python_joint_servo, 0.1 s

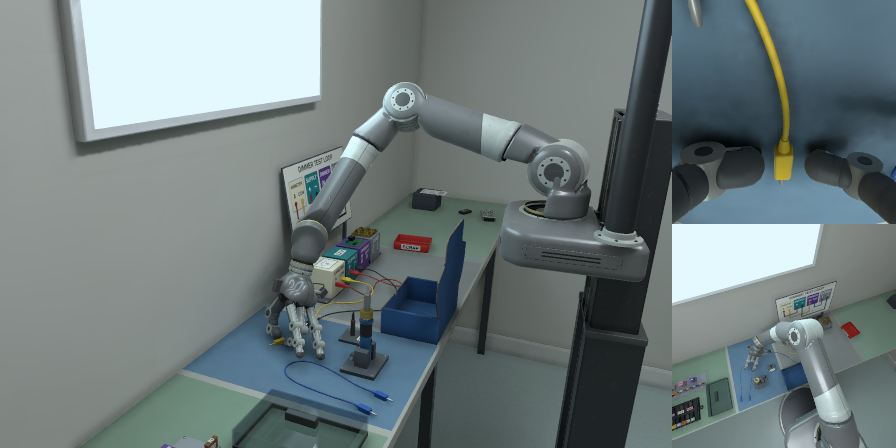R joints 11 68 30 91 -28 19 -129, 656 212 806, 14 36 -92, -83 55 9, 26, tips 0 -25 156, 30 124 157, 0 24 160, -30 124 157. Torso joints 870. Base. Camera 134 1336 1506, 31 -90 -30, -94 -33 2
arm.servo_j([0.188, 1.192, 0.519, 1.593, -0.481, 0.325, -2.254])
arm.gripper.move(0.026)
arm.move_thumb(0.000, -0.025, 0.156)
arm.move_index(0.030, 0.124, 0.157)
arm.move_middle(0.000, 0.024, 0.160)
arm.move_ring(-0.030, 0.124, 0.157)
torso.move(0.870)
base.move(0.000, 0.000, 0.000)

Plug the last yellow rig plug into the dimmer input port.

arm.servo_j([0.187, 1.202, 0.518, 1.589, -0.482, 0.323, -2.255])
arm.gripper.move(0.021)
arm.move_thumb(0.000, -0.022, 0.158)
arm.move_middle(0.000, 0.018, 0.160)
